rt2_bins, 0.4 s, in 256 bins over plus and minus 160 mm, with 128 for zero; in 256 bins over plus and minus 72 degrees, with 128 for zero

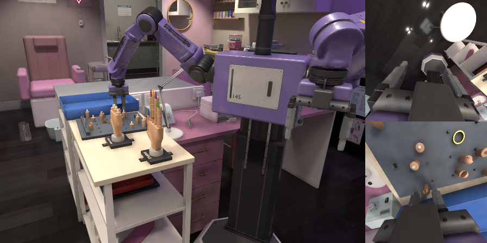R 130 -682 50, 0 0 -100, 77 -64 0, 30. L 504 248 244, 0 0 -100, 0 -100 0, 94. Base. Camera 1115 268 475, -81 -47 -35, -51 86 2

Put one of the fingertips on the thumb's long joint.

0 128 128 123 128 128 128 255 128 128 128 128 128 128 0 128 128 128
